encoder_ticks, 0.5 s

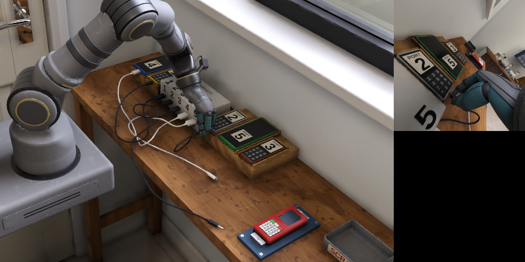R joints 34 41 48 111 108 -75 -36, 450 -62 846, 0 -2 -100, -2 -100 2, 3, tips 11 31 104, 18 46 105, 2 47 105. Torso joints 522. Base. Camera -267 -941 1689, 50 63 -60, 81 -59 5
2432,2519,2595,3309,3277,1191,1638,3,11,31,104,18,46,105,2,47,105,522,0,0,2048

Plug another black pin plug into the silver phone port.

2396,2559,2575,3238,3302,1142,1667,0,18,65,84,16,23,93,4,34,98,522,0,0,2048
